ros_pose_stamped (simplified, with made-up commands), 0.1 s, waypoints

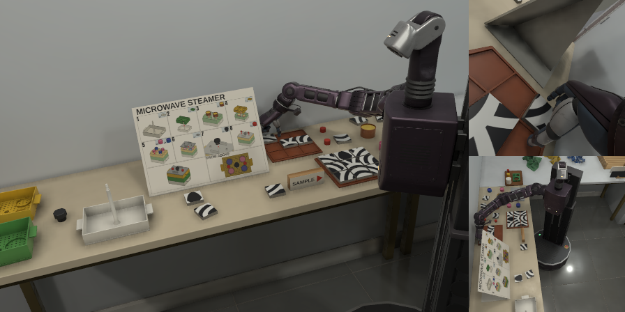R 551 -409 27, 6 -11 -99, 83 56 -1, 48, tips 13 -2 105, 12 80 105, 5 37 62, -8 34 55, -18 33 50. Base. Camera 99 1070 853, 33 -80 -50, -94 -33 -8
pose: {position: {x: 0.5509, y: -0.4089, z: 0.0267}, orientation: {x: 0.469, y: 0.881, z: -0.033, w: 0.052}}
gripper: {position: 0.0481}
thumb: {thumb_x: 0.0127, thumb_y: -0.0021, thumb_z: 0.1048}
index: {index_x: 0.0123, index_y: 0.0803, index_z: 0.1054}
middle: {middle_x: 0.0054, middle_y: 0.0368, middle_z: 0.0622}
ring: {ring_x: -0.0080, ring_y: 0.0336, ring_z: 0.0554}
little: {little_x: -0.0181, little_y: 0.0331, little_z: 0.0497}
base: {forward: 0.0000, left: 0.0000, turn_left: 0.000}

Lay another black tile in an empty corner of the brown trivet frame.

pose: {position: {x: 0.5459, y: -0.4132, z: 0.0448}, orientation: {x: 0.469, y: 0.881, z: -0.033, w: 0.052}}
gripper: {position: 0.0485}
thumb: {thumb_x: 0.0127, thumb_y: -0.0020, thumb_z: 0.1049}
index: {index_x: 0.0123, index_y: 0.0807, index_z: 0.1054}
middle: {middle_x: 0.0054, middle_y: 0.0367, middle_z: 0.0613}
ring: {ring_x: -0.0080, ring_y: 0.0337, ring_z: 0.0559}
little: {little_x: -0.0178, little_y: 0.0330, little_z: 0.0493}
base: {forward: -0.0001, left: 0.0000, turn_left: 0.000}
